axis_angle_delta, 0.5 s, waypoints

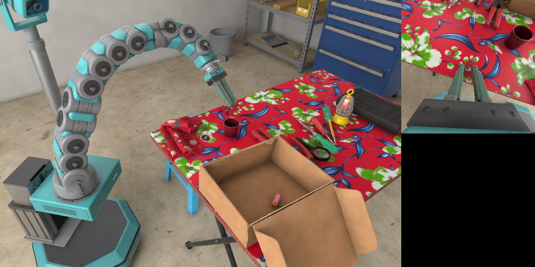R 617 286 760, 61 -36 -71, -51 -86 0, 20. Camera 701 -690 1372, -16 77 -62, 98 20 0

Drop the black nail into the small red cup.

position: 0.0 0.0 -1.0
